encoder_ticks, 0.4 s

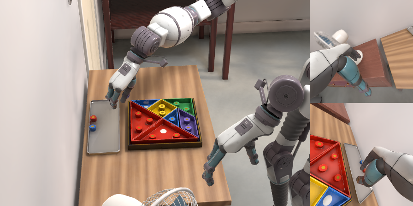R joints 30 42 -33 100 31 -57 5, 694 -289 81, 15 -18 -97, 90 44 5, 14, tips 21 34 153, 23 82 155, 9 54 93. L joints 34 61 -32 123 41 -75 45, 590 317 247, 0 0 -100, -100 0 0, 119, tips 21 13 152, 30 -130 154, 6 -130 154. Torso joints 568. Base. Camera 1117 1041 1132, -31 -73 -61, -91 40 -1
2384,2531,1675,3183,2403,1400,2101,14,21,34,153,23,82,155,9,54,93,2431,2742,1683,3443,2515,1190,2564,119,21,13,152,30,-130,154,6,-130,154,568,0,0,2048

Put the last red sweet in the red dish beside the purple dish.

2530,2529,1585,2958,2772,1503,1619,14,21,34,153,22,81,155,9,54,93,2430,2743,1683,3444,2516,1191,2565,119,21,13,152,30,-130,154,6,-130,154,568,0,0,2048
